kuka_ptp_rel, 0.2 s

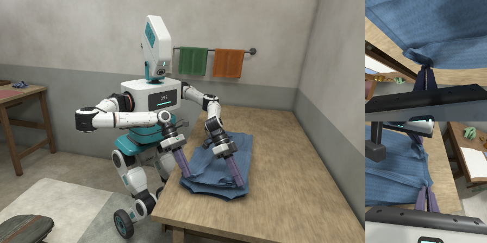R joints 101 51 -99 119 -120 73 -128, 548 -198 865, 62 1 -79, 30 -93 22, 6. L joints 90 -11 -89 40 -124 62 -105, 728 -79 865, 68 -8 -73, -17 95 -26, 4. Torso joints 226. Base. Camera 1104 -782 1432, -66 65 -38, 69 72 3

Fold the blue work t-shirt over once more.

R: PTP_REL {A1 -0.01, A2 0.29, A3 0.05, A4 -0.14, A5 0.10, A6 -0.18, A7 -0.24}
R: GRIP(45.0)
L: PTP_REL {A1 0.02, A2 -0.78, A3 0.07, A4 -1.40, A5 0.19, A6 -0.23, A7 -0.60}
L: GRIP(15.3)
